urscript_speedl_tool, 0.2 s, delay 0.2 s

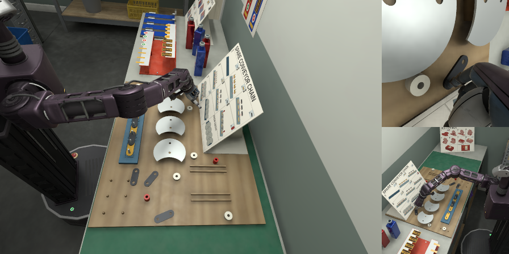R 100 661 664, 67 71 -24, -18 47 86, 61, tips 13 -11 103, 13 89 104, 5 37 62, -8 34 56, -18 33 50. Base. Camera 1527, 8 78 61, 99 -11 0

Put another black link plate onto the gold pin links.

speedl(in_tool([-0.047, -0.040, -0.064, 0.00, 0.00, 0.00]), a=5)
rq_move(62)
set_thumb([0.000, 0.000, 0.000])
set_index([-0.005, -0.001, 0.000])
set_middle([0.000, 0.000, 0.000])
set_ring([0.000, 0.000, 0.000])
set_little([0.000, 0.000, 0.000])
set_base([0.000, 0.000, 0.00])
